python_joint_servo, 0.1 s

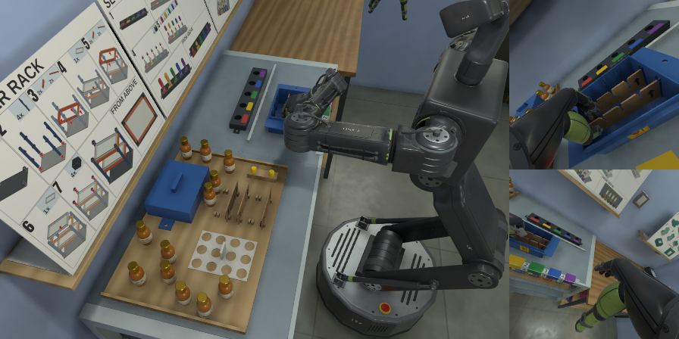R joints 46 100 0 124 103 -92 33, 314 -373 1167, 0 0 -100, 100 0 0, 96, tips 15 -12 123, 21 106 124, 4 106 125, -13 107 122, -28 104 102. L joints 83 11 -97 102 41 -94 108, 484 -23 879, 8 -1 -100, -97 -25 -8, 13, tips 15 -33 124, 24 -61 126, 6 -60 125, -10 -42 62, -22 -40 56. Torso joints 388. Base. Camera 112 956 1778, 32 -58 -75, -88 -48 0
right.servo_j([0.812, 1.748, -0.008, 2.167, 1.805, -1.604, 0.585])
right.gripper.move(0.096)
right.move_thumb(0.015, -0.012, 0.123)
right.move_index(0.021, 0.106, 0.124)
right.move_middle(0.004, 0.106, 0.125)
right.move_ring(-0.013, 0.107, 0.122)
right.move_little(-0.028, 0.104, 0.102)
left.servo_j([1.443, 0.191, -1.693, 1.777, 0.717, -1.645, 1.877])
left.gripper.move(0.013)
left.move_thumb(0.015, -0.033, 0.124)
left.move_index(0.024, -0.061, 0.126)
left.move_middle(0.006, -0.060, 0.125)
left.move_ring(-0.010, -0.042, 0.062)
left.move_little(-0.022, -0.040, 0.056)
torso.move(0.388)
base.move(0.000, 0.000, 0.000)

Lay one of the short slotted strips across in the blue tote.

right.servo_j([0.813, 1.748, -0.008, 2.168, 1.805, -1.604, 0.585])
left.servo_j([1.478, 0.199, -1.650, 1.798, 0.757, -1.680, 1.854])
left.move_thumb(0.015, -0.032, 0.124)
left.move_index(0.023, -0.061, 0.126)
left.move_middle(0.006, -0.061, 0.126)
left.move_ring(-0.010, -0.040, 0.065)
left.move_little(-0.022, -0.040, 0.058)
